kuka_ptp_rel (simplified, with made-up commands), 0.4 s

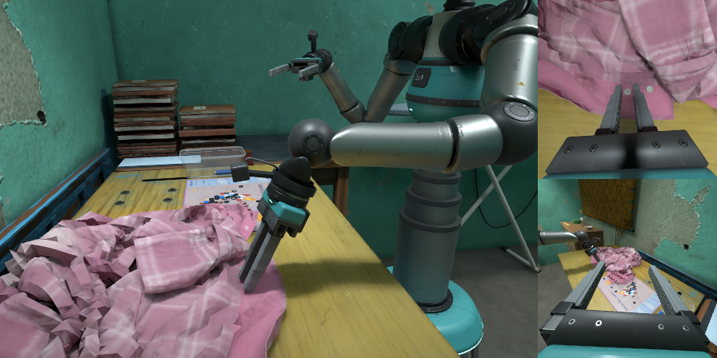R joints 3 26 26 136 -93 73 -26, 380 -152 298, 64 75 -14, 76 -65 0, 80. L joints 41 47 -40 75 -132 67 25, 541 353 16, 43 6 -90, 15 -99 1, 19. Torso joints 175. Camera 576 809 337, -14 -93 -33, -99 15 -1

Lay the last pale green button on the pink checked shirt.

L: PTP_REL {A1 0.65, A2 1.05, A3 0.37, A4 2.07, A5 0.61, A6 1.98, A7 0.60}
